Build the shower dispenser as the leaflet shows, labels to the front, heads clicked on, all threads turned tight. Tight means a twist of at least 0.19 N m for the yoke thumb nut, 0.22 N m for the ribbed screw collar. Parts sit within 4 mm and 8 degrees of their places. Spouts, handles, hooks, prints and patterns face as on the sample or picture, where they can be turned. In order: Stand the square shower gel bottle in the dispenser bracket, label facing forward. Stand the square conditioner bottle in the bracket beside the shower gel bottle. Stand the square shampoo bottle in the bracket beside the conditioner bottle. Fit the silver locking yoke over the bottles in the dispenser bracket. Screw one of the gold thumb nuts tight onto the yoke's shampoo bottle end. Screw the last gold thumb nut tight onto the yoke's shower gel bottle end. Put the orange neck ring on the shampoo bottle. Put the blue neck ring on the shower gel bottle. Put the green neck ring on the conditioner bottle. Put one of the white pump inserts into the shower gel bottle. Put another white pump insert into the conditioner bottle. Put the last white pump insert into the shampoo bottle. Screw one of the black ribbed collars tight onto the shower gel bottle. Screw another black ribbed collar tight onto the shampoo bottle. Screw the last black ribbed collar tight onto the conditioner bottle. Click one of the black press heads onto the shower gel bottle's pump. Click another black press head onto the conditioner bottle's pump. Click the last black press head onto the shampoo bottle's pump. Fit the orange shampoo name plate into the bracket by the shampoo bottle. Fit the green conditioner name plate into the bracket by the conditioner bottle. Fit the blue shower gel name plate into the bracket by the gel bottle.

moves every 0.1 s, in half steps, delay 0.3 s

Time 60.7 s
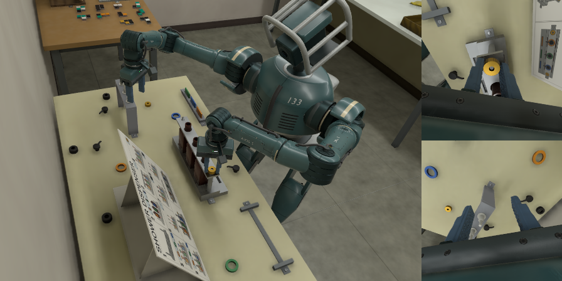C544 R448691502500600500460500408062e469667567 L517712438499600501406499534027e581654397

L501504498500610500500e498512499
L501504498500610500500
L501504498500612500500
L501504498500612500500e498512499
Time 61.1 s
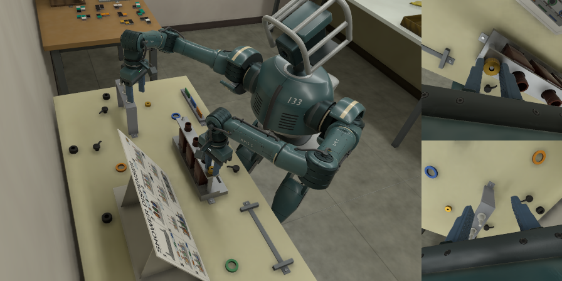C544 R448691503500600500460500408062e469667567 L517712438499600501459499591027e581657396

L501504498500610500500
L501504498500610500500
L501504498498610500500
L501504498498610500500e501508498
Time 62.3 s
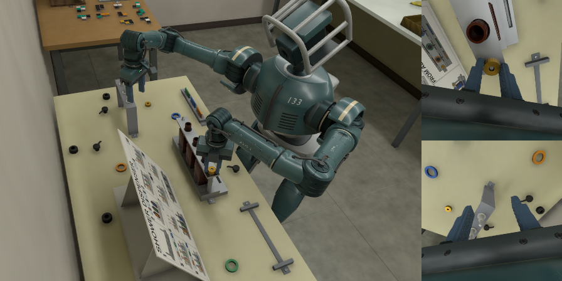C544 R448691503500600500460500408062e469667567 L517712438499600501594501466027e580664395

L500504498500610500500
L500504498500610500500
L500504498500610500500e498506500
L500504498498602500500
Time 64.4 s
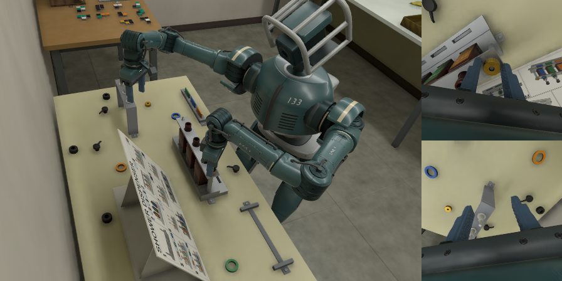C544 R448691502500600500460500408062e469667567 L517712438499600501467500405034e579667395

L500500500500392500500
L500498500500392500500
L500498500500390500500e499488502
L500500500500392500500
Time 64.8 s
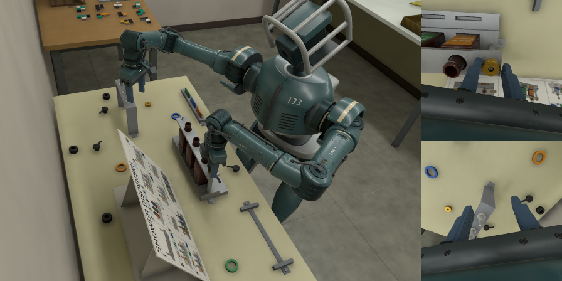C544 R448691502500600500460500408062e469667567 L517713438499600501549501413034e580666395

L500500500500390500500
L500500500500392500500
L500500500500390500500e500486502
L500500500500390500500
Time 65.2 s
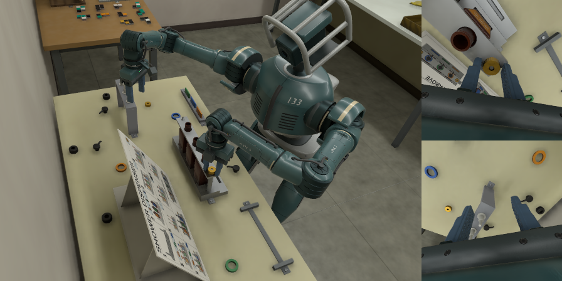C544 R448691502500600500460500408062e469667567 L517713438499600501594501466034e580664395

L500498500500390500500
L500500500500392500500
L500500500500390500500e500488502
L500500500500392500500
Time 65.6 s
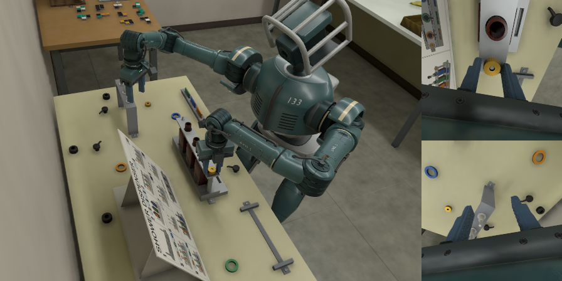C544 R448691503500600500460500408062e469667567 L517713438499600501589500545034e580662395

L500500500500390500500
L500500500500390500500
L500500500500392502500e502484501
L500500500500392502500
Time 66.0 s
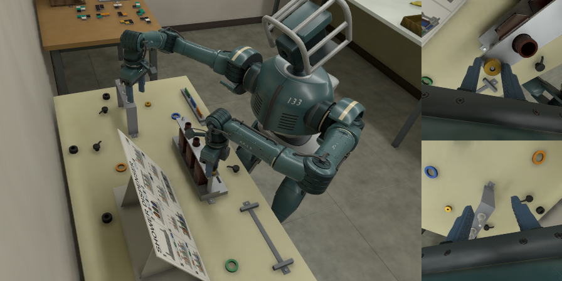C544 R448691502500600500460500408062e469667567 L517713438499600500528500596034e580660396

L500498500500392500500
L500500500500390500500
L500500500500390500500e503482503
L500500500500392500500
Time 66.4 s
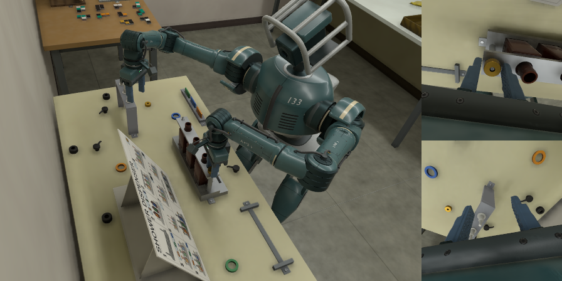C544 R448691502500600500460500408062e469667567 L517712438499600500441499581034e581657396

L500498502500392500500
L500500500500390502500
L500500500500390502500e503482503
L500500500500394500500
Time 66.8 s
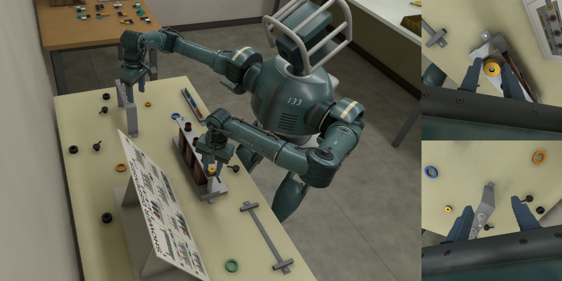C544 R448691502500600500460500408062e469667567 L517712438499600500403499523034e581654397

L500500500500430500500
L500500500500470500500
hold
hold
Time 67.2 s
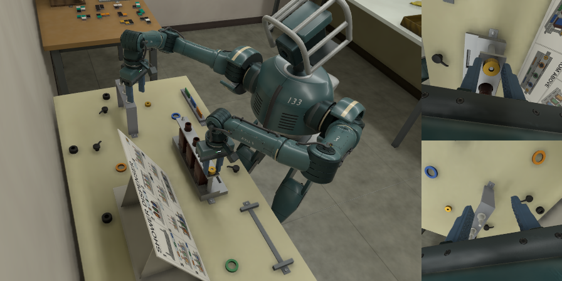C544 R448691502500600500460500408062e469667567 L517712438499600500414499448034e581651398

L500500500500502500466
hold
hold
hold
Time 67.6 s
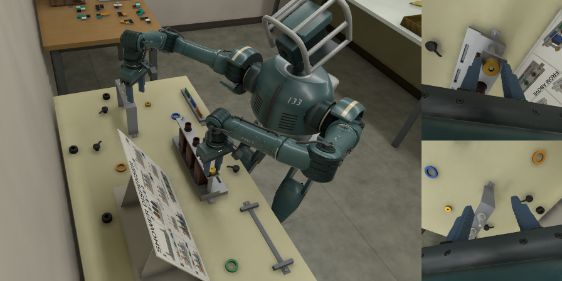C544 R448691502500600500460500408062e469667567 L517712438499600500418500443029e581651398

L500500500500502500500
L500500500500536500500
L500500500500580500500e498510499
L500500500500602500500
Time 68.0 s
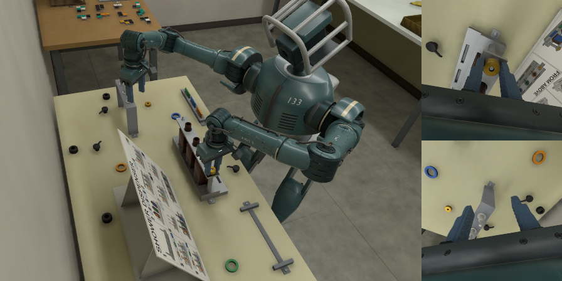C544 R448691502500600500460500408062e469667567 L517712438499600500415500447027e581651398

L500500500500608500500
L500500500500610500500e499514496
L500500500500608500500
L500500500500608498500
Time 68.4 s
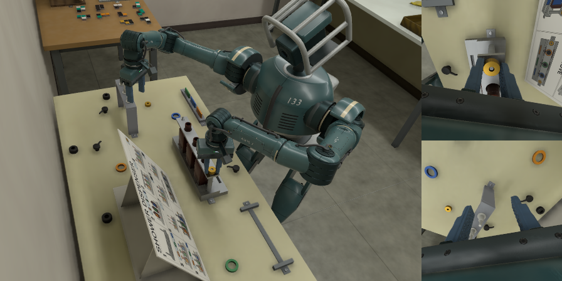C544 R448691502500600500460500408062e469667567 L517712438499600500402499519027e581654397

L502500500500608498500e498512499
L502500500500608500500
L502500500500610498500
L502500500500610498500e496508501
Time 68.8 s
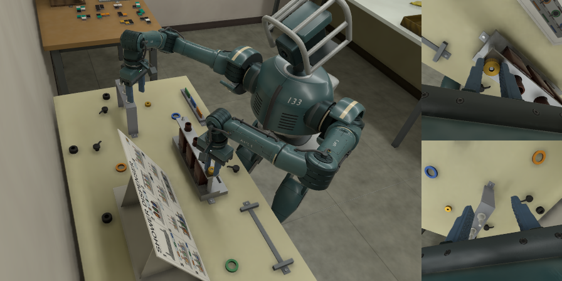C544 R448691502500600500460500408062e469667567 L517712438499600501438499578027e581657396

L501500498500608498500
L501500498498608499500
L501500498498610500500
L501502498498610500500e501506498
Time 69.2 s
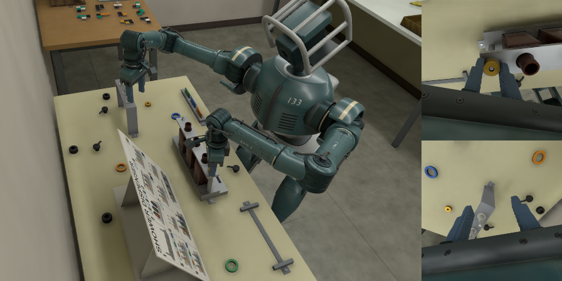C544 R448691503500600500460500408062e469667567 L517712438499600501524499597027e580660396

L501502498498610499500
L501502498498608499500
L501502496498610500500
L501502496498608500500e503504497
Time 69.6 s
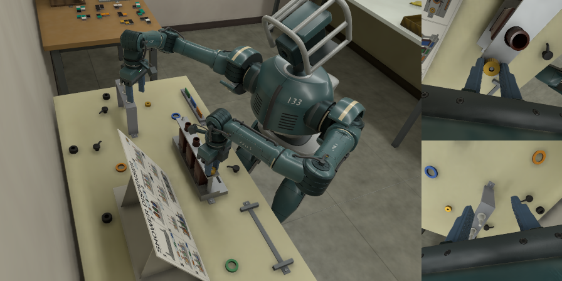C544 R448691502500600500460500408062e469667567 L517712438499600501581500558027e580662396

L501502496498608500500
L501502496498610500500
L501502496498608500500
L499502496498610500500e500502500
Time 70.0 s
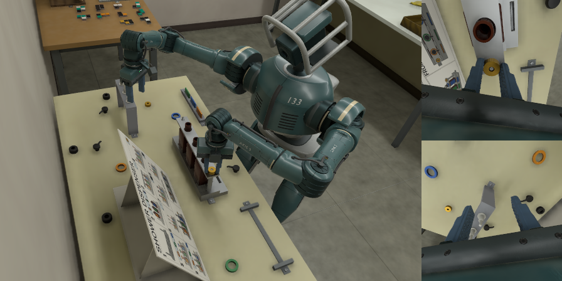C544 R448691503500600500460500408062e469667567 L517712438499600501598501480027e580664395

L499502496500610500500
L499502496500610500500
L499502496498608500500
L499502496500610500500e500502500
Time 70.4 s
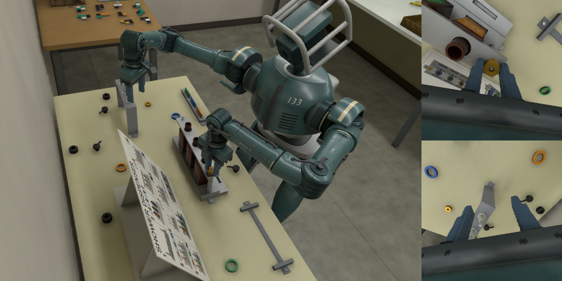C544 R448691503500600500460500408062e469667567 L517712438499600501553501415027e580666395

L500502498500608500500
L500502498500572500500
L500502498500530500500
hold
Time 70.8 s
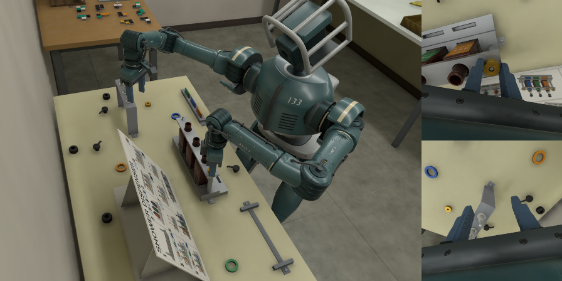C544 R448691503500600500460500408062e469668567 L517713438499600501476501403027e579667395

hold
L500502498500500500510
L500502498500500500507
hold
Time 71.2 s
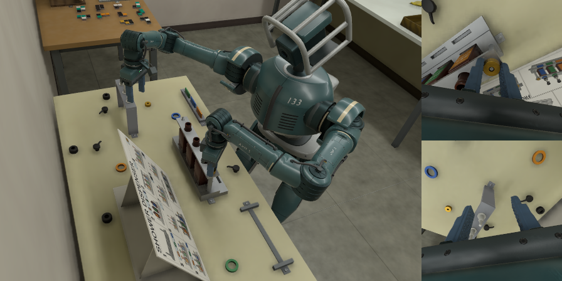C544 R448691502500600500460500408062e469668567 L517713438499600501463500407027e579667395

hold
L500500500500496500500
L500500500500462500500
L500500500500420500500
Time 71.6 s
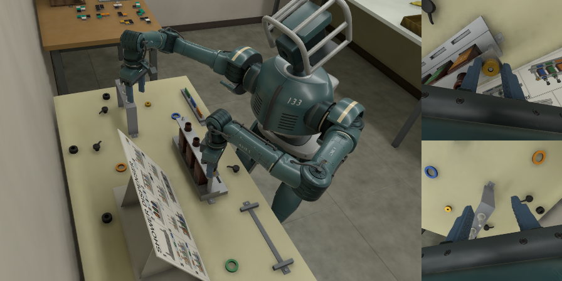C544 R448691502500600500460500408062e469668567 L517713438499600501463500407034e579667395

L500500500500398500500e502490500
L500500500500392500500
L500498500500390500500
L500498500500390500500
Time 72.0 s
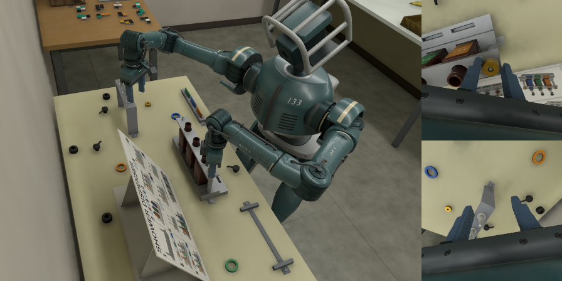C544 R448691502500600500460500408062e469667567 L517713438499600501511501401034e580667395

L500500500498390500500e499488502
L500500500498390500500
L500500502500390500500
L500500500500392500500
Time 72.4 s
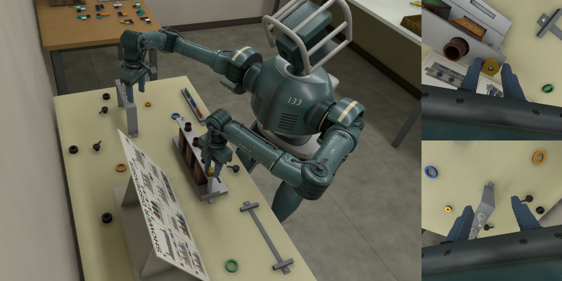C544 R448691502500600500460500408062e469667567 L517713438499600500585501448034e580665395

L500500500500392500500e504490499
L498500500500392502500
L500500500500390500500
L500500500500390500500e500488502
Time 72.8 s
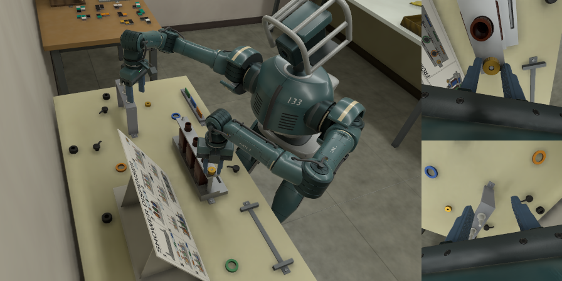C544 R448691502500600500460500408062e469667567 L517713438499600501597501526034e580664395

L500500500500390500500
L500500500500392500500
L500500500500390500500
L500500500500390500500e502484501
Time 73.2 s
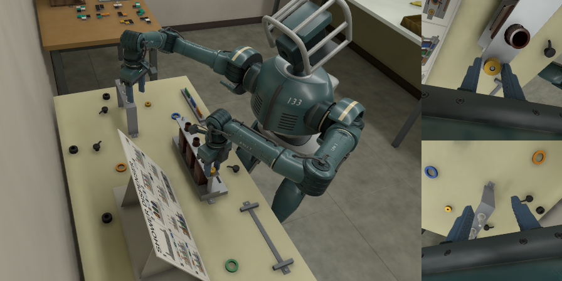C544 R448691502500600500460500408062e469668567 L517713438499600500556500583034e580661396

L500500500500390500500
L500500500500392502500
L500500500500392500500
L500500500500392500500e501482504
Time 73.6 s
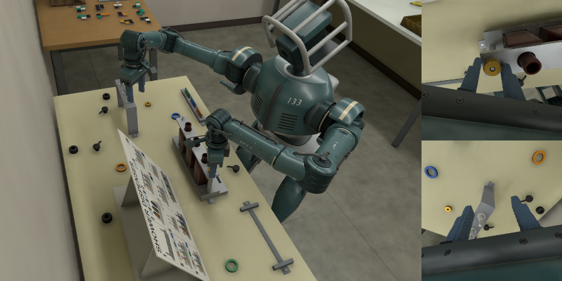C544 R448691502500600500460500408062e469667567 L517713438499600500478499598034e580659396

L500500502500390500500
L500500500500390502500
L500500500500392502500
L500500500500390500500e503482503
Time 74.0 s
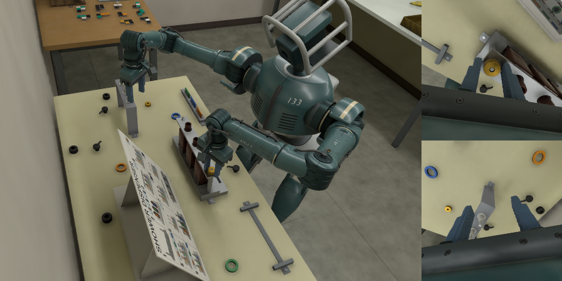C544 R448691502500600500460500408062e469667567 L517713438499600500414499551034e581656396

L500498500500390500500
L500498500500394500500
L500500500500426500500
L500500500500468500500
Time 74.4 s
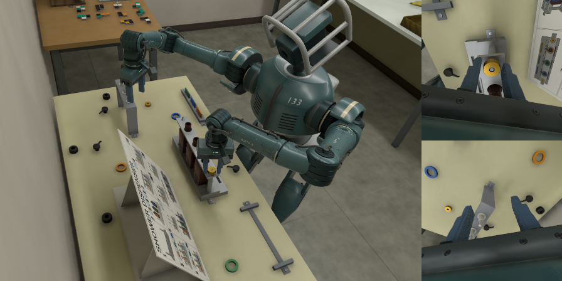C544 R448691502500600500460500408062e469667567 L517713438499600500407499464034e581653397

hold
hold
L500500500500502500467
hold
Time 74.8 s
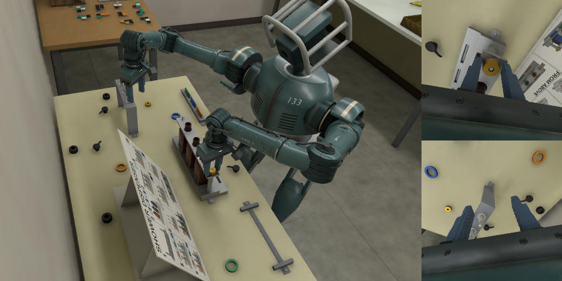C544 R448691502500600500460500408062e469667567 L517713438499600500418500443034e581652397

hold
hold
hold
hold
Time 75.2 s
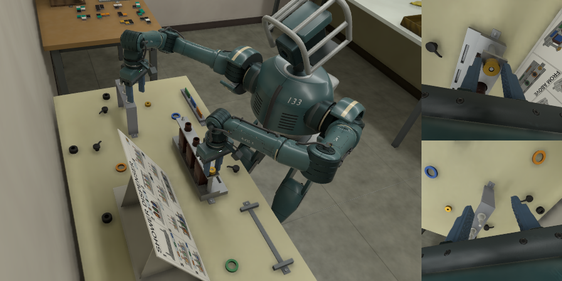C544 R448691502500600500460500408062e469667567 L517713438499600500417500444034e581652397

hold
hold
L500500500500514500500
L500500500500554500500e501504498
L500500500500588500500
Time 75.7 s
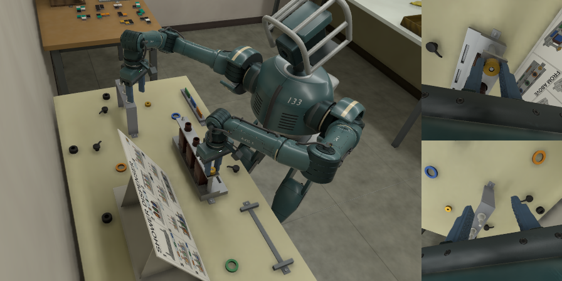C544 R448691502500600500460500408062e469667567 L517713438499600500417500444026e581652397

L500502500500600500500
L500502500500600500500
L500502500500602500500e500510498
L500502500500602500500
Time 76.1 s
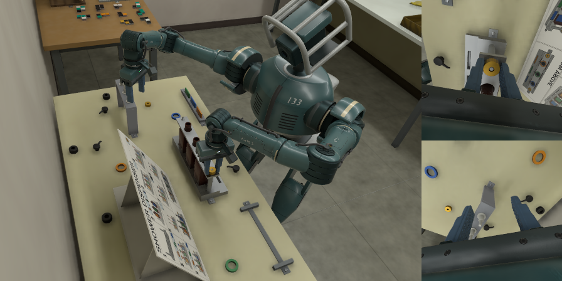C544 R448691502500600500460500408062e469667567 L517713438499600500401499485026e581654397

L500502500500602500500
L502502500500600500500
L502502500500602498500e500508498
L502502500500602498500
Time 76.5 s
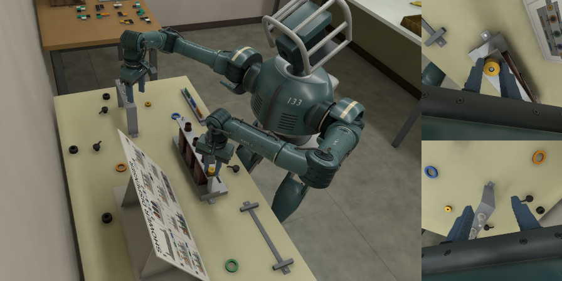C544 R448691502500600500460500408062e469668567 L517713438499600501423499564026e581657396

L502502500500602498500
L502502500500602498500
L501502498500602498500e500510498
L501502498500602498500
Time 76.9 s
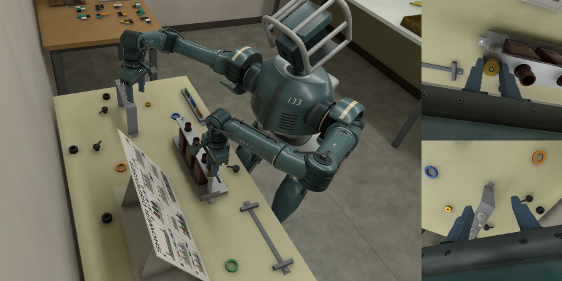C544 R448691502500600500460500408062e469667567 L517713438499600501479499598026e580660396

L503502497498602499500
L503502497498600499500e498506500
L501502498498602499500
L501502496498598499500
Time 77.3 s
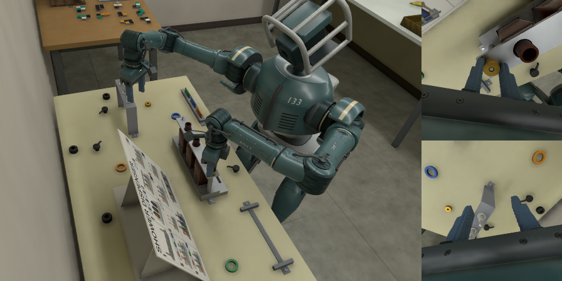C544 R448691503500600500460500408062e469667567 L517713438499600501560500580026e580662395

L501502496498584500500
L501502496498572500500e500500500
L501502496498568500500
L501502496498568500500
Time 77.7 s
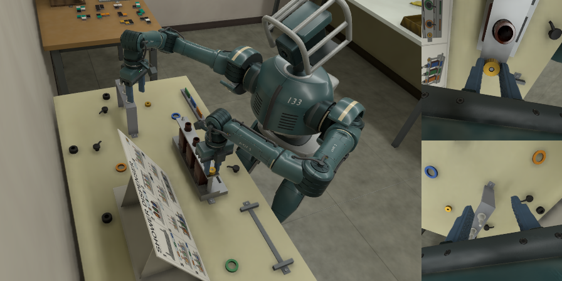C544 R448691503500600500460500408062e469667567 L517713438499600501596501529026e580664395

L501502496498568500500
L501502496498568500500
L499502496498568500500e500500500
L499502496498566500500
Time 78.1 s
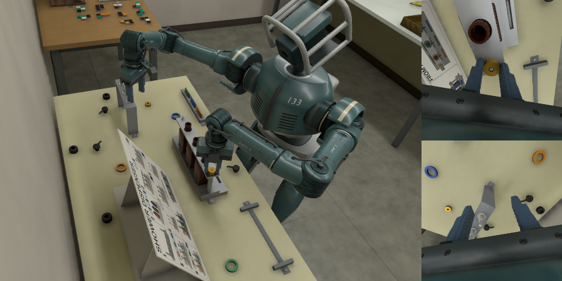C544 R448691503500600500460500408062e469667567 L517713438499600501598501478026e580665395

L499502496498568500500
L499502496500568500500
L499502496500568500500
L499502496500568500500e500500500
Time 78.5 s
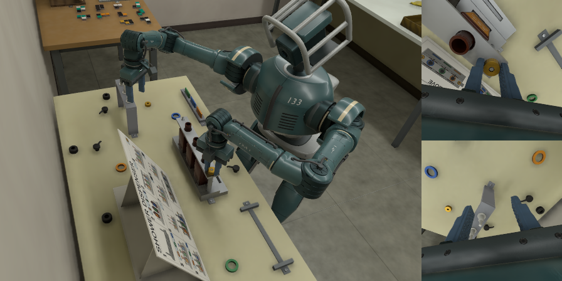C544 R448691502500600500460500408062e469667567 L517713438499600501575501434026e580666395

L499502496500568500500
L499502496500568500500
L499502496500568500500
L499502496500568500500
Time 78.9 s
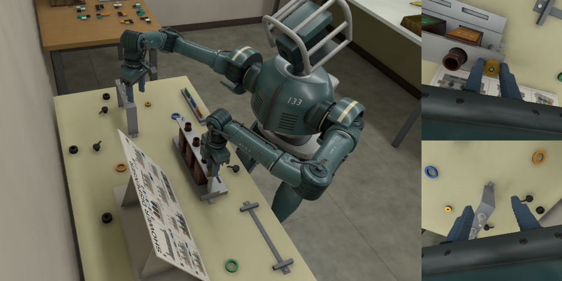C544 R448691503500600500460500408062e469667567 L518713438499600501527501404026e580666395

L500502498500568500500e500500500
L500502498500556500500
L500502498500530500500
L500502498500510500500
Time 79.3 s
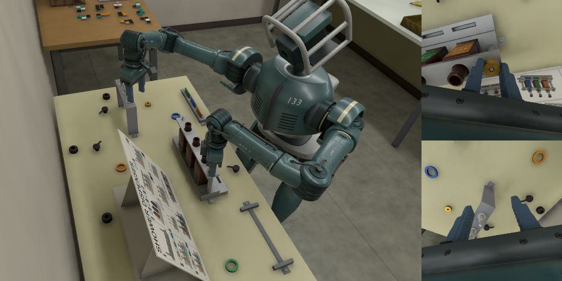C544 R448691503500600500460500408062e469667567 L518713438499600501482501402026e579667395

hold
hold
L500502498500498500510
L500502498500498500508
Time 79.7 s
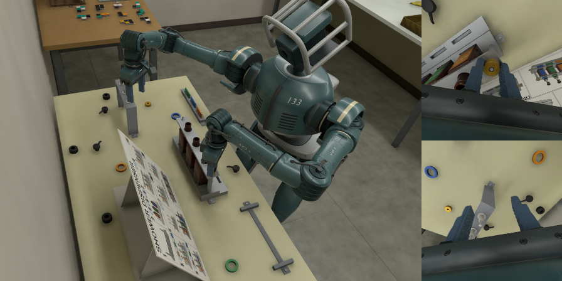C544 R448691503500600500460500408062e469667567 L518713438499600501463500407026e579667395

hold
hold
L498500500500484500500
L498500500500446500500
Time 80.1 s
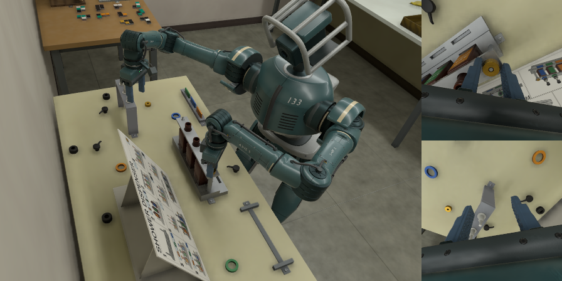C544 R448691502500600500460500408062e469667567 L517713438499600501464500407034e580667395

L500500500500414500500
L500500502500402500500e502490500
L500500500500398500500
L500500500500398500500
